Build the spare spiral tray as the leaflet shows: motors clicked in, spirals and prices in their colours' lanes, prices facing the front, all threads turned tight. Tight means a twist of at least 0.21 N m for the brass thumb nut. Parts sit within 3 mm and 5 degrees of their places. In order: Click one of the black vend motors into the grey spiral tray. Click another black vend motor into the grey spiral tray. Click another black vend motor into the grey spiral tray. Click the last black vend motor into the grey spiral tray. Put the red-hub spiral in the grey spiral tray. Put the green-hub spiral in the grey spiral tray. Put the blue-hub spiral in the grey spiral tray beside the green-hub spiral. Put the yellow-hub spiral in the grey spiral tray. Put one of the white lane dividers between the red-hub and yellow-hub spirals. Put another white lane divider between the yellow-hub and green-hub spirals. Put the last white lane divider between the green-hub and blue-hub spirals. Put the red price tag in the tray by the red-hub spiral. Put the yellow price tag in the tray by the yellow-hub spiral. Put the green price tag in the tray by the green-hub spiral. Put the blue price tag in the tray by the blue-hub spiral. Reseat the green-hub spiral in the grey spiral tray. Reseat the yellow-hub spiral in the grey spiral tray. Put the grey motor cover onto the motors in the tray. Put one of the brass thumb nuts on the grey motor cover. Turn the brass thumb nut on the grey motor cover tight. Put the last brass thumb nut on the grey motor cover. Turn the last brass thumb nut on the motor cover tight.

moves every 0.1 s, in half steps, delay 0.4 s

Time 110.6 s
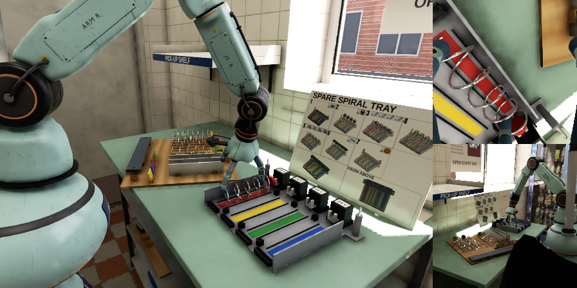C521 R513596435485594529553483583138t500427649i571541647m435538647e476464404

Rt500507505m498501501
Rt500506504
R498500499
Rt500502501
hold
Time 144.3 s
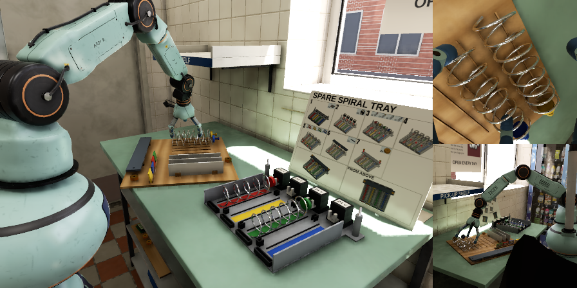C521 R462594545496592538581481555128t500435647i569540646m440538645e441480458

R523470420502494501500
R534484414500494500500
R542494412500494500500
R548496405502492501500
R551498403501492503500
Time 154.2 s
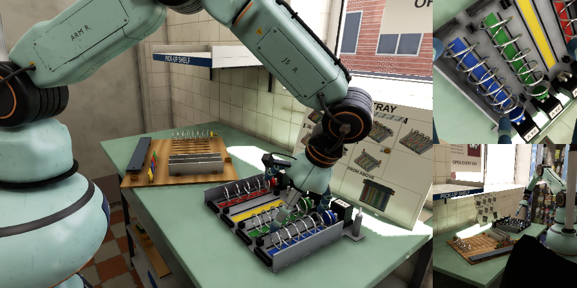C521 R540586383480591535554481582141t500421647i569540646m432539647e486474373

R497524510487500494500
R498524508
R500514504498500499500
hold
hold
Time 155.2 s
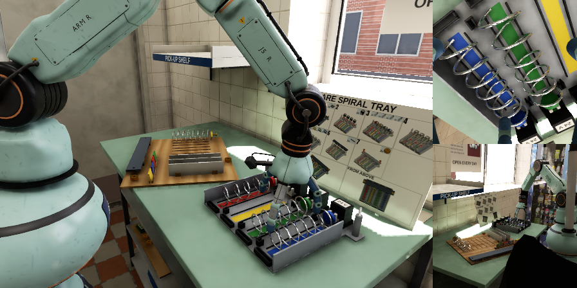C521 R539592387494599511552494585141t500421647i569540646m432539647e482468383

R499512502499500497500
R499512502
R499512502
R501512503
R501512503
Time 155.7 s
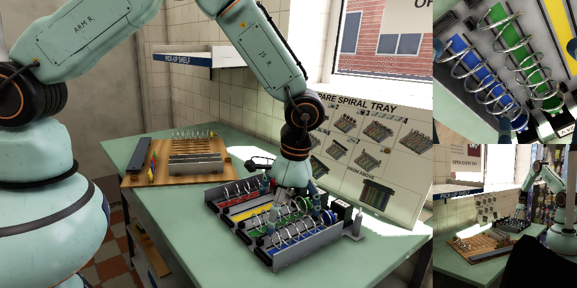C521 R539594388494599511552494585141t500421647i569540646m432539647e483469384

R499510502
hold
hold
hold
Rt500503500m505497501
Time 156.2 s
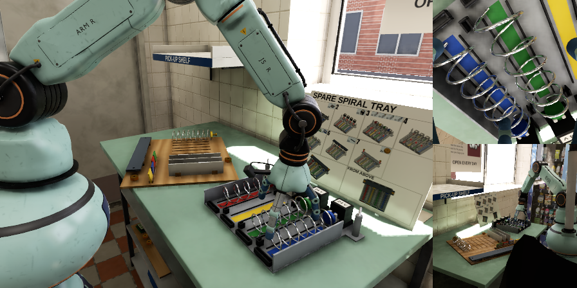C521 R539598388495599511552494585141t500421647i569540646m432539647e484470384

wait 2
Rt500503500m504498500
Rt500503500m504498500
Rt500504500m504498500
Rt500504500m504498500
Rt500504500m504497500
Rt500505500m505497500
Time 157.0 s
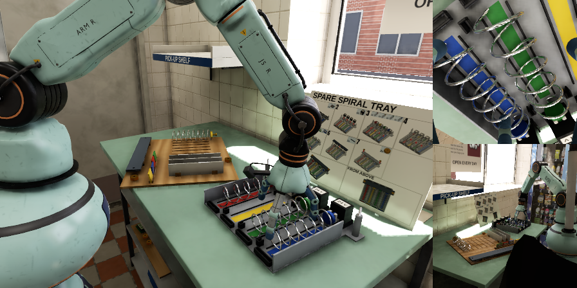C521 R539598388495599511552494585135t500425647i569540646m437536647e484471384

Rt500506500
Rt500507501
Rt500509501
R500498500t500511502
R500486500t500512502
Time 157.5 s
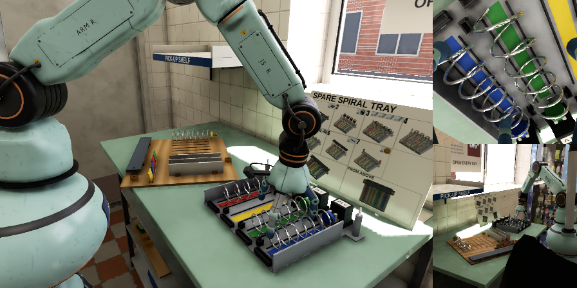C521 R538598388495599511552494585130t500429646i569540646m441535647e484471384

R500472500500500500500
R502460496505500503500
R505452494510500507500
R507454490517498510500
R506462487523498513500
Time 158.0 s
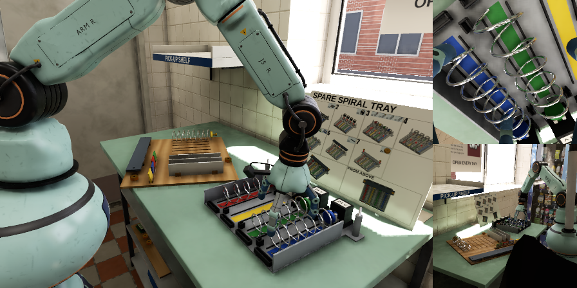C521 R539597388495599511552494585128t500435647i569540646m440538646e483470384

R506474487527498513500
R506484487525498512500
R506500487521498512500
R504512491517500510500
R503522495513500506500
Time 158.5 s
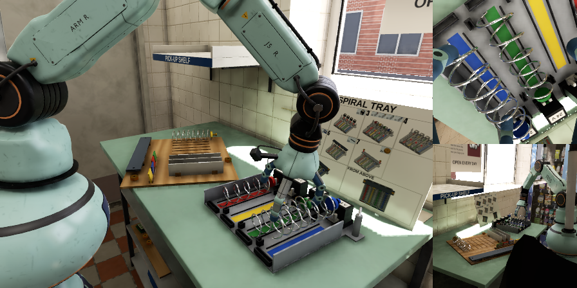C521 R539586387487597522553488584127t500436648i569540646m439539646e482468380

R501524498
R500514500
R500504500
hold
hold
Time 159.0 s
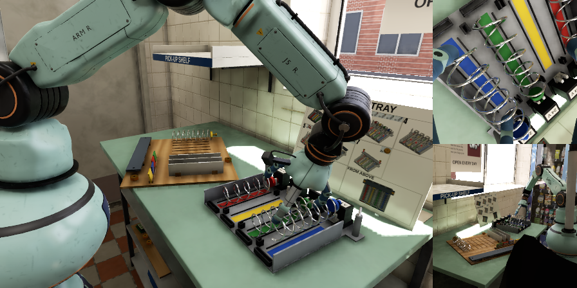C521 R540586385477589538553479582127t500436648i569540646m439539645e487477373

R500504500
R498508499499500502500
R498510499
R498510499498498504500
R496510498
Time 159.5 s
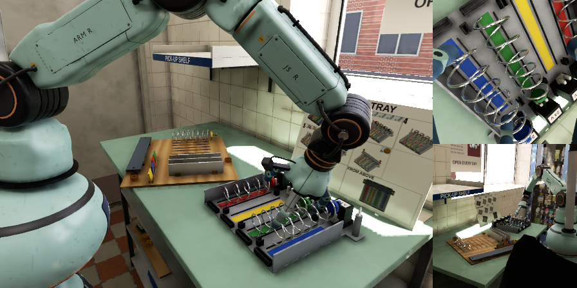C521 R540588384477589539553478582127t500436648i569540646m440539646e488478372

R498512499
R500512500
R502512501498500499500
R500510500
R499510502
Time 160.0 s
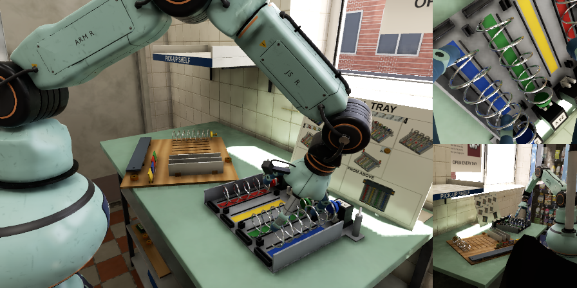C521 R540590384475589538553480582126t500438648i569540646m440538646e489480372

R500510500500500500500
R502510501
R502510501
R502508501
hold
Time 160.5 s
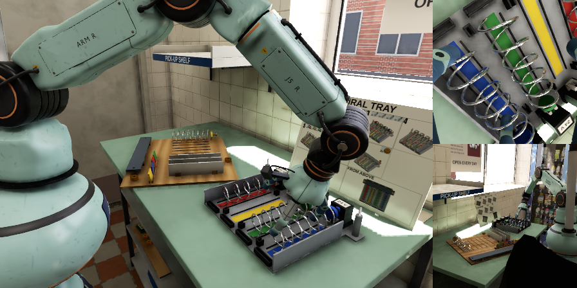C521 R539594384475589537553481582126t500438648i569540646m440538646e490481372

hold
R502490501
R499480502
R499476502
R500478500
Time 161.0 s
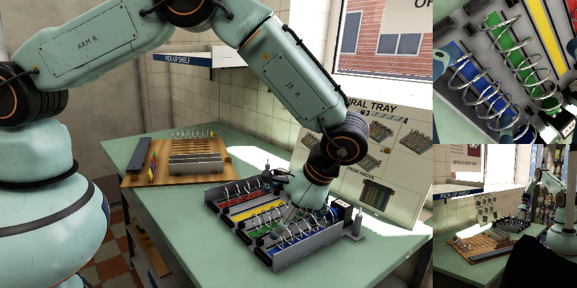C521 R540596384475589537553481582125t500438648i569540646m441537646e490483372

hold
hold
R500498500
hold
hold
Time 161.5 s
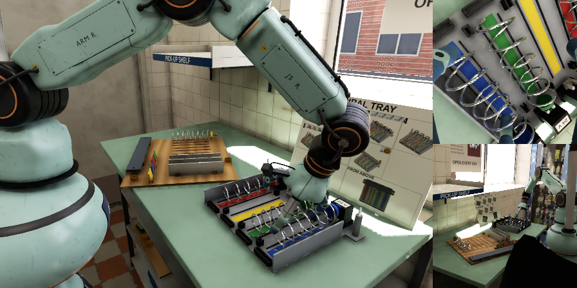C521 R540592385475589537553481582125t500437648i569540646m441537646e489480373

R501500498503500504500
R501500498507500508500
R500500496510500511500
R500498496512498512500
R499498497510498511500
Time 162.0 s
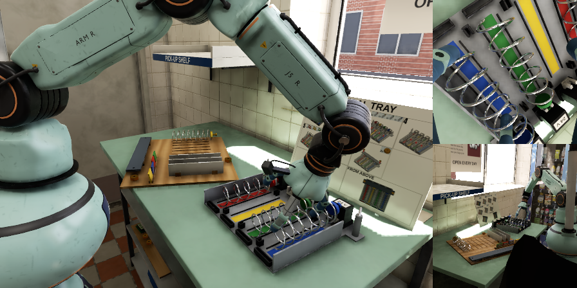C521 R540591384475589537553481582125t500437648i569540646m440537646e489480373

R499500497507500508500
R499500497505500504500
hold
hold
hold
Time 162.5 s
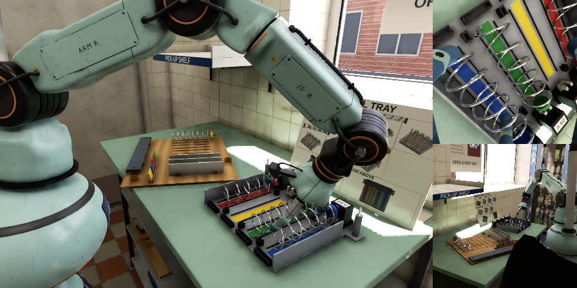C521 R539590384466583544555480581125t500438648i569540646m440537646e492487370

R500502500
R502506501
R501510503
R501512503503500499500
R502512501
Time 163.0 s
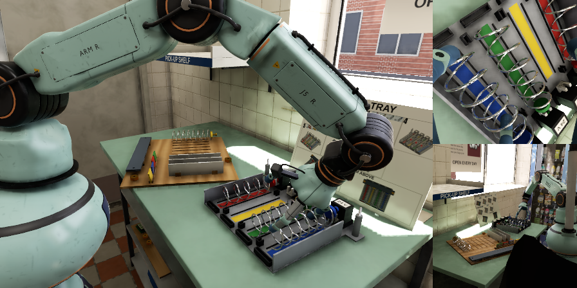C521 R539590383464581545555480581125t500438648i569540646m440537646e492489369

R502510501
R502510501
R502510501
R500508500
R500504500
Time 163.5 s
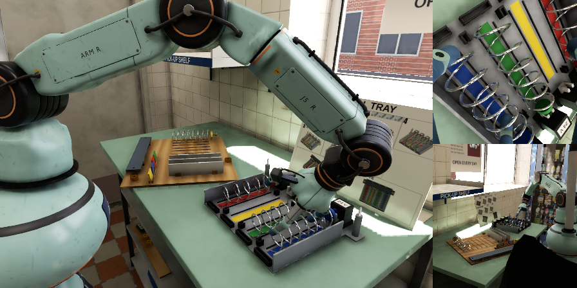C521 R539593384464581546555479581125t500438648i569540646m440537646e493491369

hold
R500500500
hold
Rt500484497m502499502
Rt500478495m505497503
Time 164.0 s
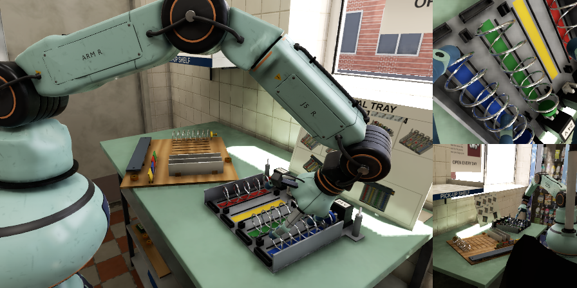C521 R540595384464581546555479581125t500438648i569540646m440537646e494493369

Rt500478494
Rt500494498m505497503
Rt500507502m503498502
Rt500512504m500499502
R498500499499502502500m495500500
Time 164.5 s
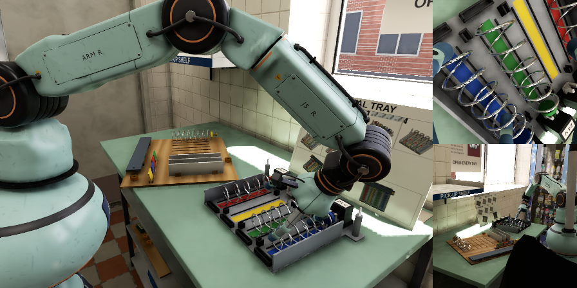C521 R540595384464581546555479581132t500426646i569540646m441537647e494493369

Rt500505501m490502498
R500500500500500500500m486504495
Rm486505495
Rm493504498
Rm499501500
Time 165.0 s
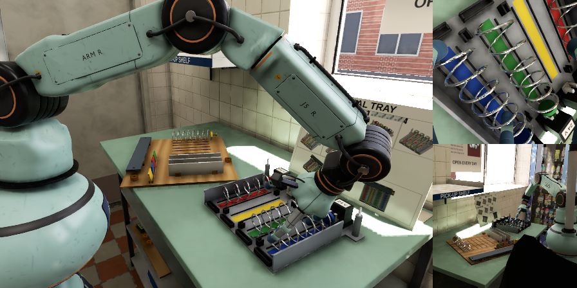C521 R540595384464581546555479580132t500427646i569540646m442538649e494493369

hold
Rm502499501
hold
Rt500501500
R501492494m500500501
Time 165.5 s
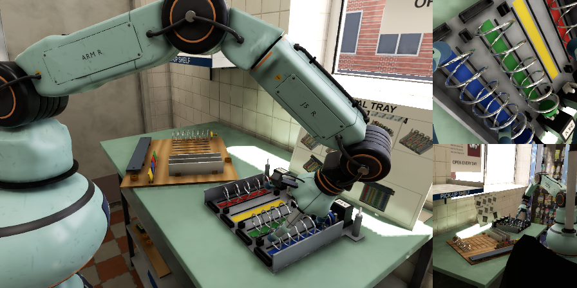C521 R540595384464581546555479580140t500429646i569540646m427542645e494493369

R502482486
R504478482
R503480484
R503486490
hold
hold
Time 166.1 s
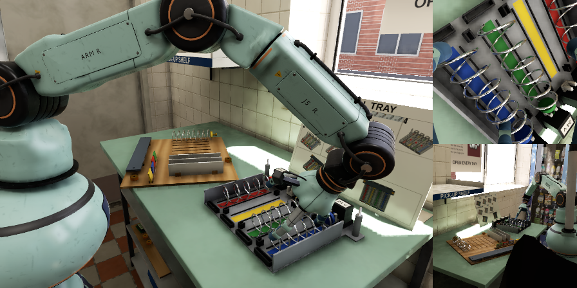C521 R540593382464581546555479580139t500430646i569540646m429542647e493492368

hold
R499488502498500499500t500492500m503498500
R498476504495500496500
R497476505490500493500t500493500
R496484509487500489500
R495490511483502485500
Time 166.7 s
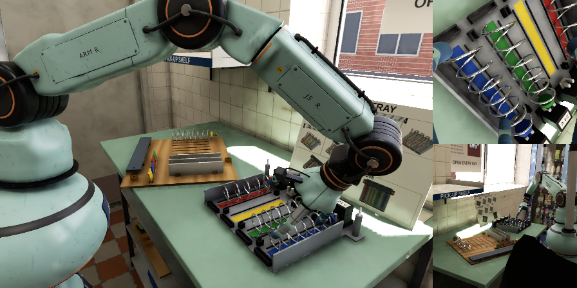C521 R541591380464581546556479580138t500430646i569540646m429541647e493491367

R494496513479502483500
R493500514476500482500
R492502516476500482500
R494502517476502482500
R493504514477502482500
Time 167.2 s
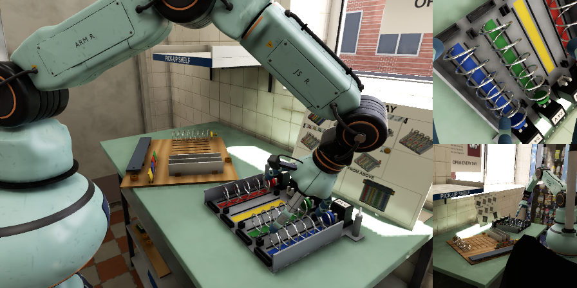C521 R540586382471588538554482582141t500421646i569540646m432539647e489480371

R494510513481500484500
R497518512485500489500
R498522508490500493500
R499522506495500496500
hold
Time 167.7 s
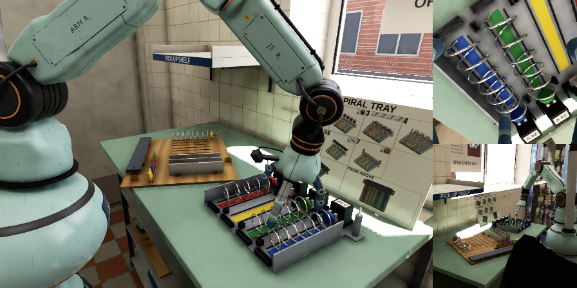C521 R538587385488598518553491584141t500421646i569540646m432539647e482468380

R500504500
hold
hold
hold
R503502499502500501500
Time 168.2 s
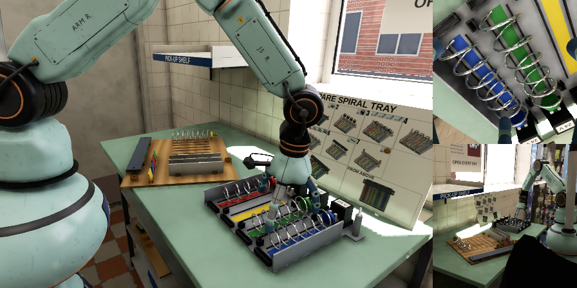C521 R538592387494599511552494585141t500421646i569540646m432539647e481467383

R503506499505500503500
R501510498505500503500
R500510500503500504500
R501510503
R501512503502500501500
R500512500
R500512500
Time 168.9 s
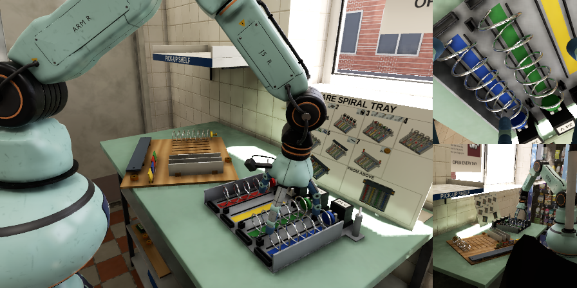C521 R538593387493599513552492585141t500421646i569540646m432539647e482469382

R501512503
R500510504
hold
hold
Rt500501500m502499500
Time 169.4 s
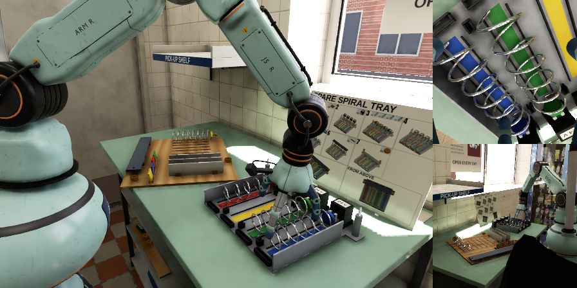C521 R538596387492599515552492585141t500421646i569540646m432539647e484471382

Rt500503500m503498500
Rm503498500
Rt500503500m504498500
Rt500504500m504497500
Rm505497500
Rt500504500m505497500
Rt500505500m505497500
Rm506497500
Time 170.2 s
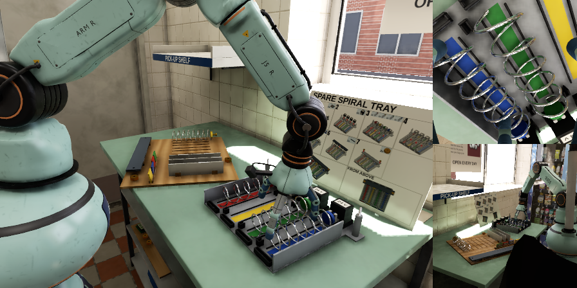C521 R538597388492599515552492585136t500425647i569540646m437537647e485472382

Rt500506500m507495500
Rt500508501m507495501
Rt500510501
Rt500512502
R500498500t500513502
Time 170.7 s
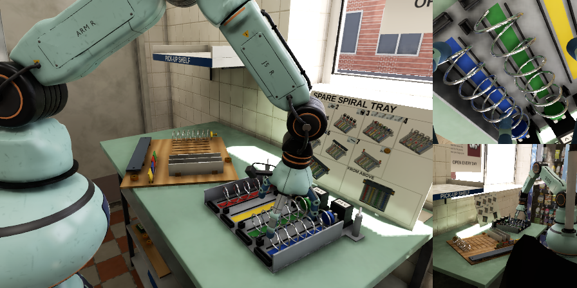C521 R538597388492599515553492585129t500429646i569540646m441535646e485472382

R500484500
R501468498502500501500
R503454495509500504500
R504448491516498508500
R506456487522498510500
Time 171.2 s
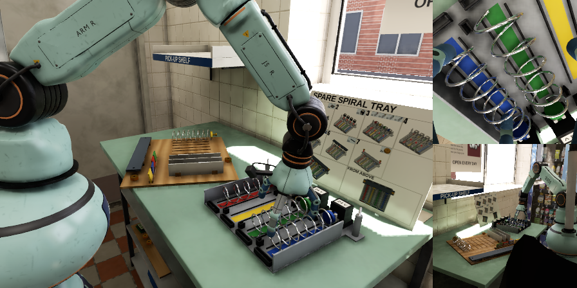C521 R538597388492599515553492585127t500434647i569540646m440538646e485472382

R507470486524498514500
R508488488524498514500
R507502490522498510500
R503516493514498507500
R502522496507500503500
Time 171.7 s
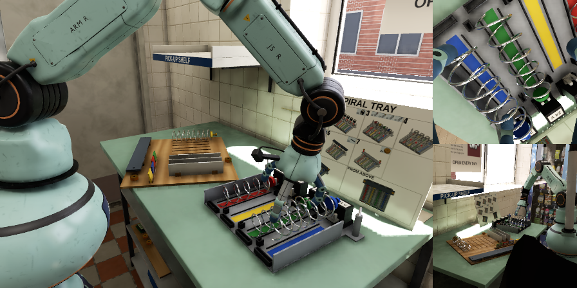C521 R539586386485595527553485584127t500435647i569540646m440539646e483469378

R501516498
hold
R500502500
hold
hold
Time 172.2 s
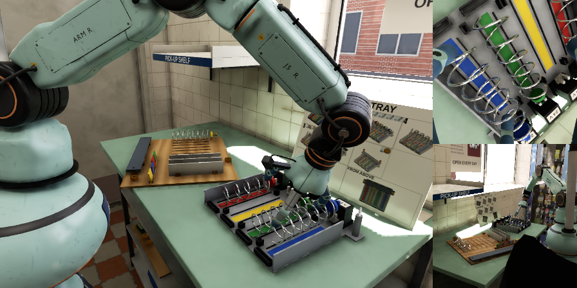C521 R540587385477589539553478582127t500435647i569540646m440539646e487477372

hold
R500502500
R498506499499500502500
R499510497498500504500
R499510497498498504500
R499510497
R498512499497500501500
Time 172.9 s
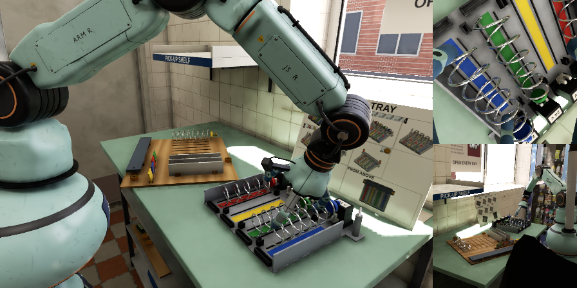C521 R540588384477589539554478582127t500436648i569540646m441539646e488478372

R500512500
R502510501
R502510501
R500510500
R500512500
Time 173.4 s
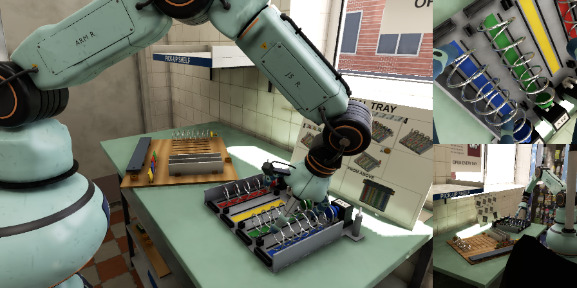C521 R540591384475589537554481582127t500436648i569540646m441539646e489480372

R502512501
R502508501
hold
R500500500
hold
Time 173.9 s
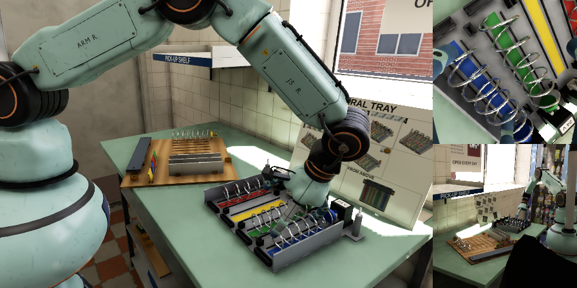C521 R540594384475589537554481582127t500436648i569540646m441539646e490482372

hold
Rt500496500m500500502
Rm503498503
Rt500497500m504497503
Rt500498501m504498503
Rt500500501m501499502
Rm498501500
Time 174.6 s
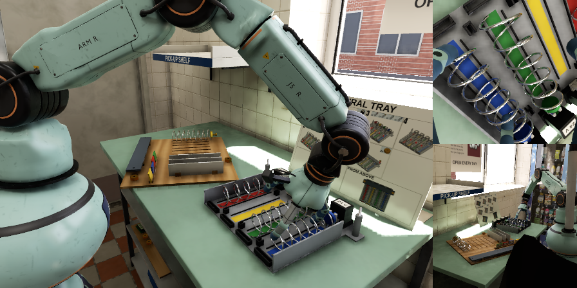C521 R540596384475589537554481582127t500435648i569540646m440539646e490483372

hold
hold
Rt500502499m490505497
Rt500501498m492504497
Rt500501499m494503498
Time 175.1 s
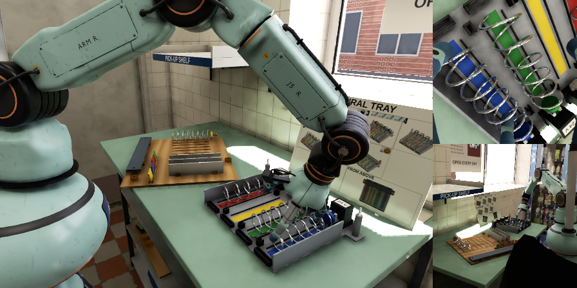C521 R540595384475590537554481582130t500431648i569540646m441539649e490483372

hold
Rt500500501
R499496497
R497490492t500498500m500499500
R500484491t500497499m499498500
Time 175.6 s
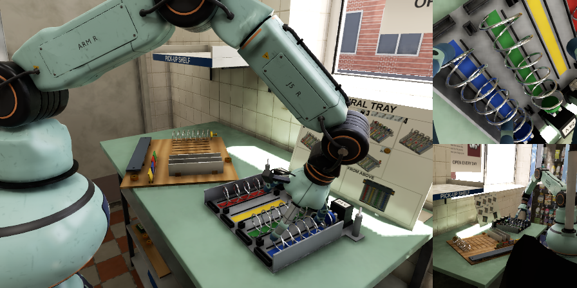C521 R540595384475590537554481582135t500433647i569540646m433543646e490483372

R503480490t500496499m499498501
R504480491m499498501
R503484493t500498500
R502490496
Rt500499500m500499500
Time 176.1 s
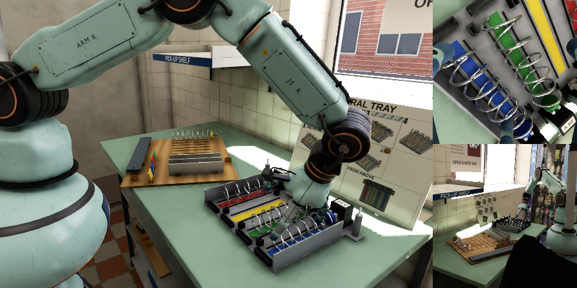C521 R540593383475590537554481582136t500431647i569540646m432542646e490482372

hold
hold
R499490502498500499500t500494500m501499500
R498478504496500498500
R497478505492500494500
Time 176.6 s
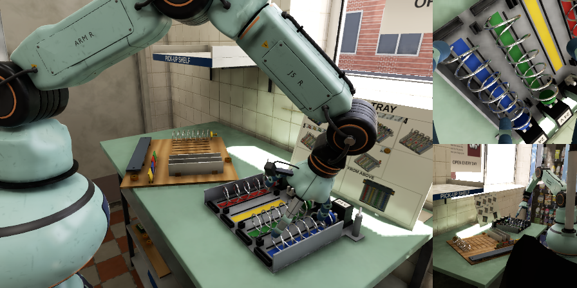C521 R541590381475590537554481582138t500428647i569540646m431540647e489480371

R497486507486498491500
R495494511482498487500
R494502513478498485500
R493504514478498485500
R493506514478498485500
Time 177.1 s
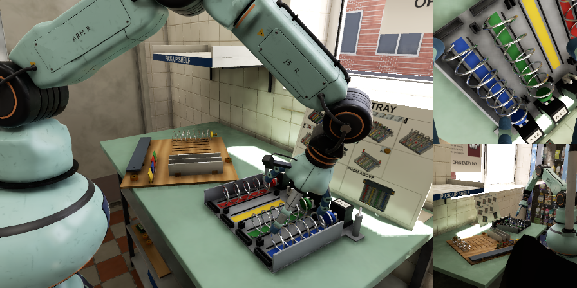C521 R540586382478592533553483583141t500422647i569540646m432539647e487476373

R495512511482498487500
R497518512485498489500
R498522508490500493500
R499522506495500497500
R501514503
